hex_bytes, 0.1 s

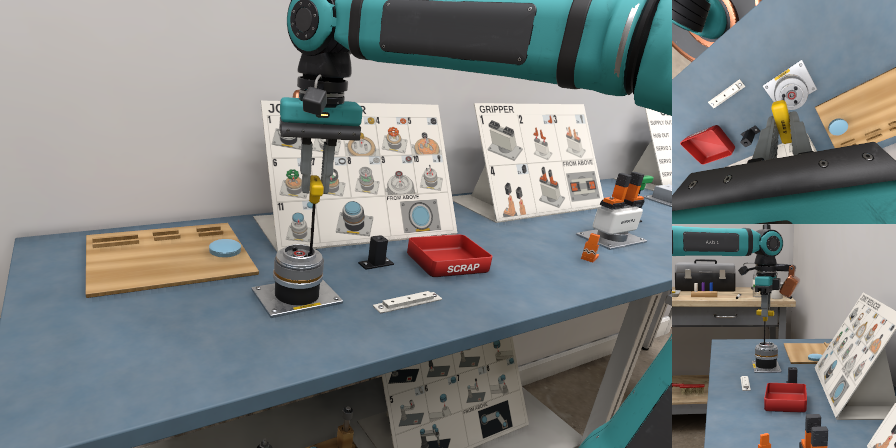R -13 216 693, 0 100 0, -99 0 -15, 17. Camera 1258, 3 37 93, 100 -8 0

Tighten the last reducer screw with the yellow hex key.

8008008007FE7FE8DEEE4
